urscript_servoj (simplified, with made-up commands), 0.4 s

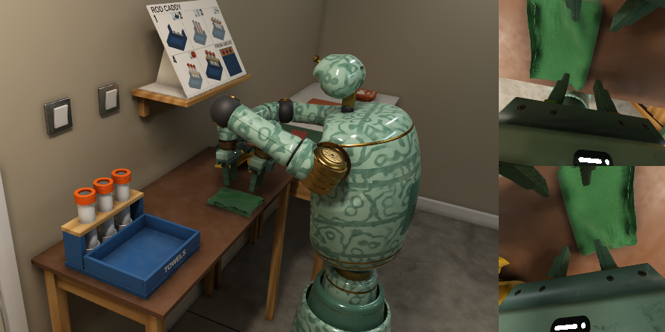R joints 95 13 -87 86 -126 112 37, 489 -10 60, -12 2 -99, 0 100 2, 47. L joints 124 4 -115 116 114 -76 129, 388 -11 64, 15 2 -99, 0 -100 -2, 46. Torso joints 243. Base. Camera -171 1324 805, 37 -83 -42, -90 -43 7
right: servoj([1.6656, 0.2194, -1.5246, 1.5085, -2.2048, 1.9548, 0.6445])
right: rq_move(146)
left: servoj([2.1601, 0.0775, -2.0011, 2.0242, 1.9860, -1.3180, 2.2521])
left: rq_move(148)
set_torso([0.243])
set_base([0.000, 0.000, 0.0000])

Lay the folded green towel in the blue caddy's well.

right: servoj([1.6466, 0.2130, -1.5326, 1.4971, -2.2132, 1.9363, 0.6481])
left: servoj([2.1385, 0.0680, -2.0206, 2.0241, 1.9504, -1.3027, 2.2741])
set_base([0.000, 0.000, 0.0001])
